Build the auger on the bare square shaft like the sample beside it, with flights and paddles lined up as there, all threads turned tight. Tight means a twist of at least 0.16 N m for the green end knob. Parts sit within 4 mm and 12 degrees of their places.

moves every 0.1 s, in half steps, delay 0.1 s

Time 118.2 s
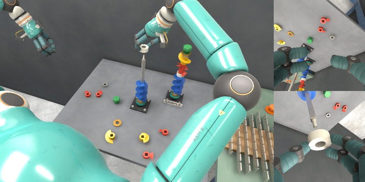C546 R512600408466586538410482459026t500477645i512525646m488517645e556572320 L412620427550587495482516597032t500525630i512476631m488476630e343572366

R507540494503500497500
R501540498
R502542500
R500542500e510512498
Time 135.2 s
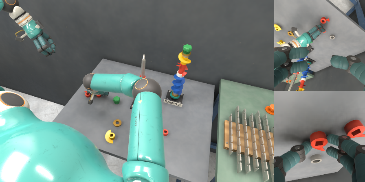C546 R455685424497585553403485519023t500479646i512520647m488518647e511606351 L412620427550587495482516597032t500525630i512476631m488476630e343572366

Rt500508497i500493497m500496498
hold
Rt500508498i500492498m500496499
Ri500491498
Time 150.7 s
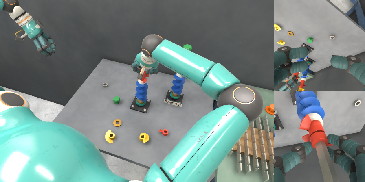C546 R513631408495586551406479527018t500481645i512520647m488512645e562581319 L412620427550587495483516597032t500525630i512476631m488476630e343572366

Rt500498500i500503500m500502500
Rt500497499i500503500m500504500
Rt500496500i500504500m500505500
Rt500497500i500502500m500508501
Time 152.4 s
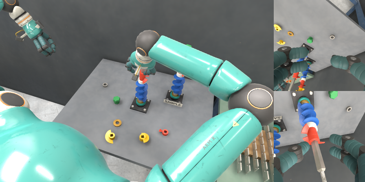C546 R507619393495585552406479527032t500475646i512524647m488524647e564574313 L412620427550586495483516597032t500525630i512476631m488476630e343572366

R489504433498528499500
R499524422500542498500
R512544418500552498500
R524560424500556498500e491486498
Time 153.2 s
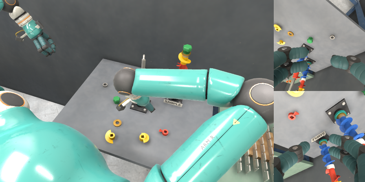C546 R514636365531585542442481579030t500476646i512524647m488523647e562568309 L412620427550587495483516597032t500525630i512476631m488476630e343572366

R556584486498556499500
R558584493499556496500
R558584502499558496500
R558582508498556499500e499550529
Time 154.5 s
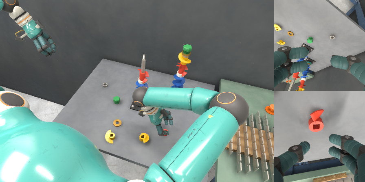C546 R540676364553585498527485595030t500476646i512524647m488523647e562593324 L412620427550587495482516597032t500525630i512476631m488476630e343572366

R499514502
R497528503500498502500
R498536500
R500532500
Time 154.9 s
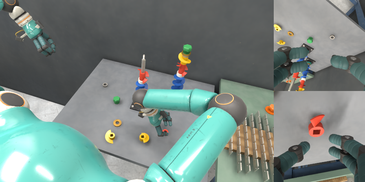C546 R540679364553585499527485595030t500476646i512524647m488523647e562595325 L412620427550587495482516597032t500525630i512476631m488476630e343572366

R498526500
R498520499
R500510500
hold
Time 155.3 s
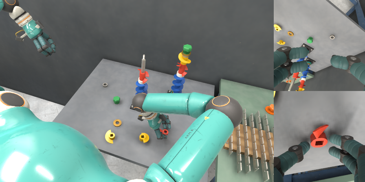C546 R540685364552585499526485595030t500476646i512524647m488523647e562599326 L412620427550587495482516597032t500525630i512476631m488476630e343572366

hold
Rt500505500i500495500m500496500
Rt500506500i500494500m500495500
Rt500506500i500494500m500495500
Rt500502499i500498499m500499500
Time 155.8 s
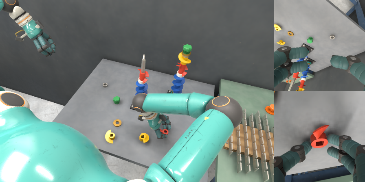C546 R540685364552585499526485595023t500479646i512520647m488520647e562599326 L412620427550587495482516597032t500525630i512476631m488476630e343572366

Rt500504498i500496498m500499499
Rt500507496i500493497m500497498
Rt500508497i500492497m500496498
Rm500496499
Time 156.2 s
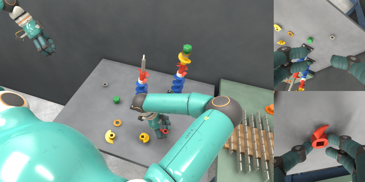C546 R540685364552585499526485595020t500482645i512521647m488516645e562599326 L412620427550587495482516597032t500525630i512476631m488476630e343572366

Ri500491497
hold
hold
R500490500e496488501
R500478500
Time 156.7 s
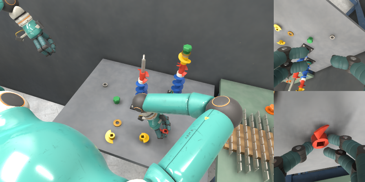C546 R540685364552585499526485595018t500482645i512521647m488514645e562599326 L412620427550587495482516597032t500525630i512476631m488476630e343572366

R500462500500498500500
R497448503500494500500
R492426510500486500500
R488408518500480500500e497440482
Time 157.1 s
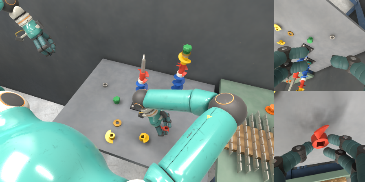C546 R540677364553585500524485596018t500482645i512521647m488514645e562594324 L412620427550587495482516597032t500525630i512476631m488476630e343572366

R487400520502476500500e495434479
R485398522502474501500
R484396525500474502500
R484396527500476500500
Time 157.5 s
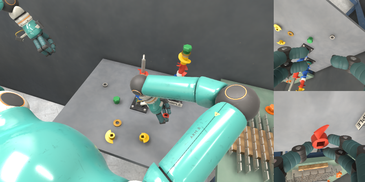C546 R537656369551585510508484598018t500482645i512521647m488514645e561581320 L412620427550586495483516597032t500525630i512476631m488476630e343572366

R482398527502476500500
R482398527502474501500e490452476
R482398527500474502500e486454479
R481398530500474502500e483460484
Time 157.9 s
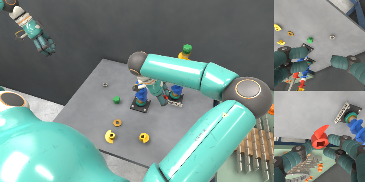C546 R533634375548585520490483598018t500482645i512521647m488514645e560571315 L412620427550587495483516597032t500525630i512476631m488476630e343572366

R478400535502474501500e483466490
R476402537502476500500e478468495
R474404542500476500500e472470503
R471412547500474502500
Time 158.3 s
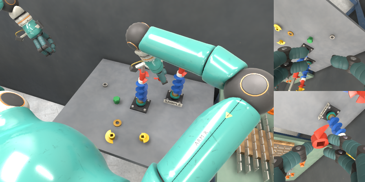C546 R529612382542586529472482594018t500482645i512521647m488514645e556563312 L412620427550587495482516597032t500525630i512476631m488476630e343572366

R466430552502476501500
R463456557502478501500
R459484566502480500500
R458508569502480500500
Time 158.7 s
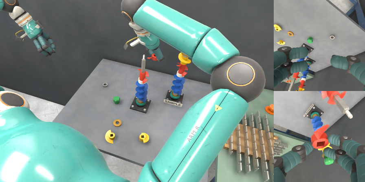C546 R522597393535586537456481588018t500482645i512521647m488514645e549559317 L412620427550587495482516597032t500525630i512476631m488476630e343572366

R463518557500484502500e470512535
R475518539500488502500
R488510519
R497504505502498500500
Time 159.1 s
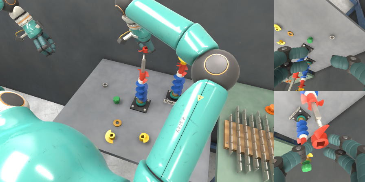C546 R514600406530586541445481581018t500482645i512521647m488514645e541562325 L412620427550587495482516597032t500525630i512476631m488476630e343572366

R500500500
Rt500506499i500490497
R500502500
R499514502
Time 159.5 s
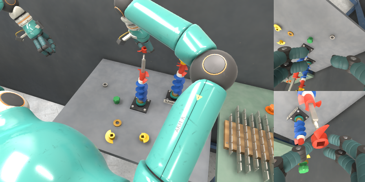C546 R514600406530586541445480581018t500482645i512521647m488514645e542562325 L412620427550587495482516597032t500525630i512476631m488476630e343572366

R499528502
R498536500
R500538500t500507498i500489497m500499500
R500538500
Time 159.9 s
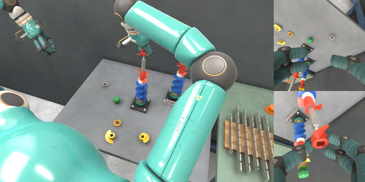C546 R513605407530586541445480581018t500482645i512521647m488514645e543564326 L412620427550587495482516597032t500525630i512476631m488476630e343572366

R500540500
R500544500
R500550500e509516504
R500558500e508518506
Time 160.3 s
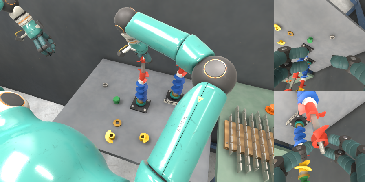C546 R513615407530586541445480581018t500482646i512521647m488513645e545569327 L412620427550587495482516597032t500525630i512476631m488476630e343572366

R502562500e510524508
R502550500e508520506
R500532500t500505498i500491497
R500516500t500502499i500497499
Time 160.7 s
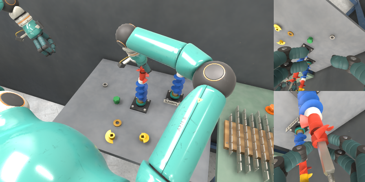C546 R513626407530586541445480581017t500482646i512521647m488513645e547573329 L412620427550587495483516597032t500525630i512476631m488476630e343572366

Rt500499500i500501500m500501500
Rt500498500i500502500m500502500
Rt500496500i500503500m500504500
Rt500495500i500504500m500505500
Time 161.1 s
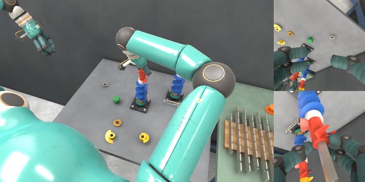C546 R513628407530586542445480581020t500481645i512523647m488513645e547573329 L412620427550587495482516597032t500525630i512476631m488476630e343572366

Rt500495500m500507501
Ri500500499m500507502
Ri500499500
Rm500504501
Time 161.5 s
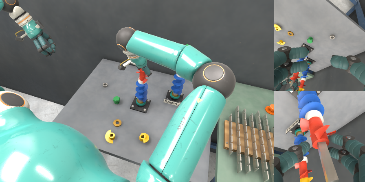C546 R513628407530586541445480581031t500475646i512526647m488520645e547573329 L412620427550587495482516597032t500525630i512476631m488476630e343572366

Ri500499500
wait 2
R496490499
R490480494
R479470489
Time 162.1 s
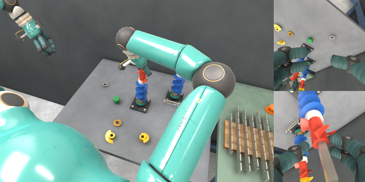C546 R513627407530586541445480581032t500475645i512524647m488524646e547573329 L412620427550587495482516597032t500525630i512476631m488476630e343572366

R466464482
R449458472
R437456464t500501500
R440462466498502500500i500499500m500499500e465466499
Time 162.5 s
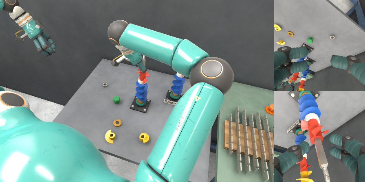C546 R506619403530586542445480581032t500475645i512524647m488524646e543568328 L412620427550587495482516597032t500525630i512476631m488476630e343572366

R453476469498506500500
R467500461500516500500
R480522445500528500500
R493544434498538499500
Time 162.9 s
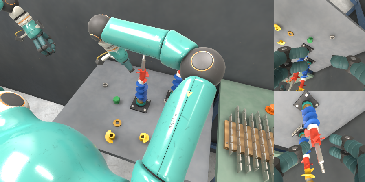C546 R495614395532586540450480584031t500476645i512524647m488523646e537563329 L412620427550587495482516597032t500525630i512476631m488476630e343572366

R504560427496544499500
R515572430498548499500e498508507
R522578434498548500500e501514510
R528580439498548500500e505522513
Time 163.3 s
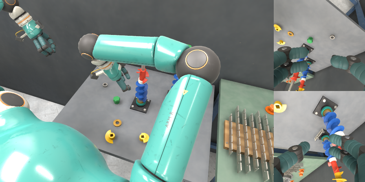C546 R495626380543586527477481596030t500476645i512524647m488523646e535563330 L412620427550587495483516597032t500525630i512476631m488476630e343572366

R531584445498548500500
R533586452498548500500
R536586456498548500500
R539588459498548500500
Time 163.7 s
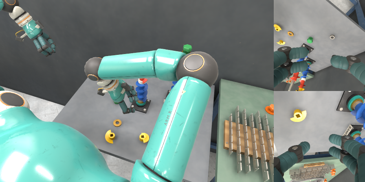C546 R502644368549586510512482598030t500476645i512524647m488523646e537570333 L412620427550587495482516597032t500525630i512476631m488476630e343572366

R540590463498548500500e521546511
R538588470498548500500
R533582475498544500500
R525566483498532500500
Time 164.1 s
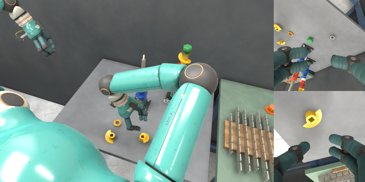C546 R510664359549587491545483588030t500476645i512524647m488523646e541580336 L412620427550587495483516597032t500525630i512476631m488476630e343572366

R516546492500522500500
R505524497500512500500
hold
R500500500
